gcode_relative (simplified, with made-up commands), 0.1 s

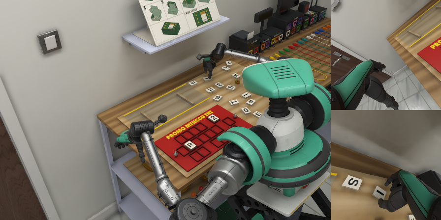R 718 -303 890, 0 0 -100, 91 -41 0, 26, tips 15 18 124, 15 75 125, 6 44 75, -10 40 66, -22 39 60. L 420 414 981, -1 0 -100, -100 0 1, 96, tips 15 12 123, 21 -106 124, 4 -106 125, -13 -107 122, -28 -104 102. Base. Camera -387 874 1898, 62 -48 -62, -64 -77 -5

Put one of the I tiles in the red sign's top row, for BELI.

T1 G91 G1 X0.3 Y-0.5 Z-0.5 A0.3 B-0.2 C-0.5 S25.7
